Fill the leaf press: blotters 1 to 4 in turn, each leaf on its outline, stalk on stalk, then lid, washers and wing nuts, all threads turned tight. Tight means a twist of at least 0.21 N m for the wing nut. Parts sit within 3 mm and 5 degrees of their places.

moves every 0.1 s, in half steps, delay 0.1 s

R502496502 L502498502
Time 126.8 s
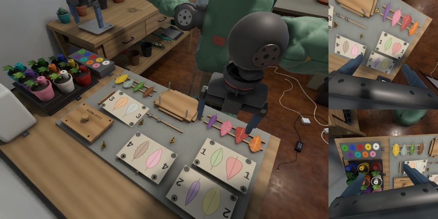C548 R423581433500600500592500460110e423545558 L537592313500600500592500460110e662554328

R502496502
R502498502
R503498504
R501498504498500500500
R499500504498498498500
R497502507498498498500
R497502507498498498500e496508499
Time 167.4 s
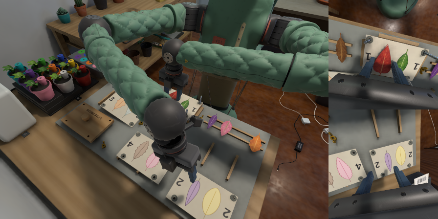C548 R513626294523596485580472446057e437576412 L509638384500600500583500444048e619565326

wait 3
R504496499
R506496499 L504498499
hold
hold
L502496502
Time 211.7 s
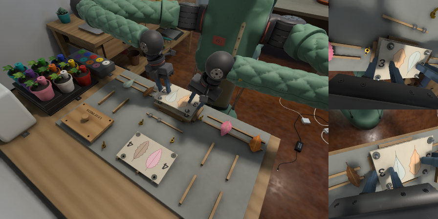C548 R501636390522596485580473446034e401581488 L531635369478596515420473554034e662586321

R504514499500498500513 L499514504502500502513
hold
hold
hold
hold
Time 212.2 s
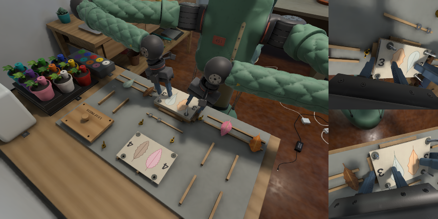C548 R501640389522596485580473446047e401581487 L530639369477596516420472554047e662587321

hold
R502480502 L504480501
R501460504 L506460499
R493440507 L513442494498500498500
R483432511500502502500 L523434488
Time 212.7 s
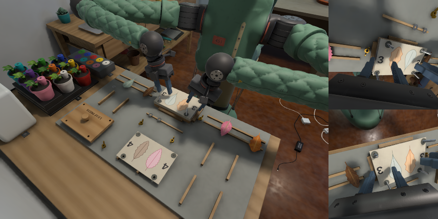C548 R501635390523596485580473446047e402580488 L531634369477596516420472554047e662586321

R472448514503502506500 L535450478497500496500
R461474520505500507500e498496529 L548476470497500494500e540488508
R449492524505500507500e496504541 L562492458495500493500e552492512
R440496529505500509500e497510547 L572496453493500491500e560502511
R430498535508500511500e496516551 L583498447492500489500e571504516
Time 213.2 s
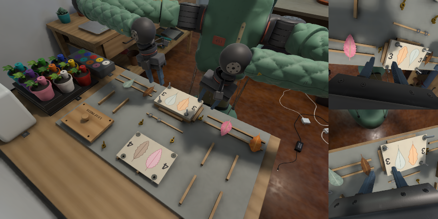C548 R490626394518598487581478445047e401578497 L542626361482598512419478555047e672580323

R427498537508500511500e498518553 L589498444494502489500e576502519
R425498538508502511500e498518553 L594498439492502489500e579502524
R427498537508502511503e499516549 L592498440492500489503e575506525
R426502535508500511500 L590504442492500489500e573506525
R425508536508500511500 L590510442492500489500
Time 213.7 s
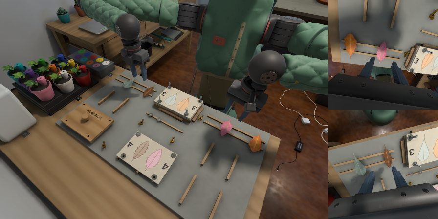C548 R471627404509599494582489444047e401582513 L565626346491599506418489556050e693580329

R434522532506500511500 L579522448493500491500
R444536529505500509500 L570536453495500491500
R455546523505500507500 L557548463495500493500
R464548518505500505500 L546550471497500494500
R476536514503500506500 L532538481497500496500e517516507
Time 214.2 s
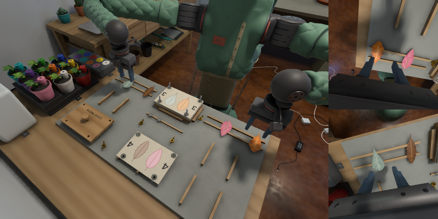C548 R456635411502600499582498443050e402589525 L583635334498600501418498557050e709585335

R487520508 L521522489497500496500e507504503
R495508505
hold
L502498500
hold
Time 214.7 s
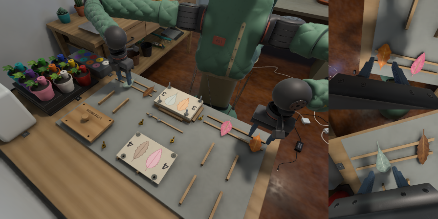C548 R453640413500600500582500443050e402591528 L586639332500600500418500557050e712586337

hold
hold
R504506499 L502506502
R504516499 L502518502
R504522499 L504524499
R504520499 L504522499
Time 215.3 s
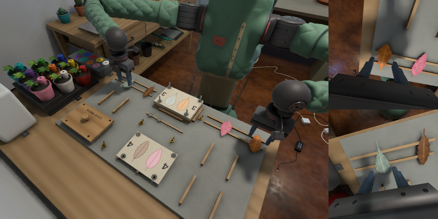C548 R453642412500600500582500443050e402591527 L586642331500600500418500557050e712587337

R504516499 L502516502
R502510502 L502512502
R502504502 L502506502
R502500502
hold
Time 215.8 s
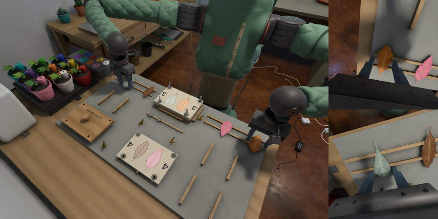C548 R453646412500600500582500443050e402592527 L586646331500600500418500557050e712590337

R502498500500500500497 L502498500500498500497
R502498500500500500496
R502496502
R502496502500500500497 L502498502500500502497
hold
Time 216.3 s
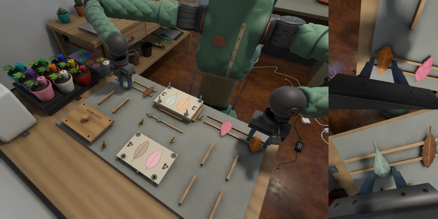C548 R453646412500600500582500443044e402592527 L586646331500600500417500556044e712590337

R502496502500500500497 L502498502500500500497
hold
hold
L502498500500500500496
L502498500500500500509
hold
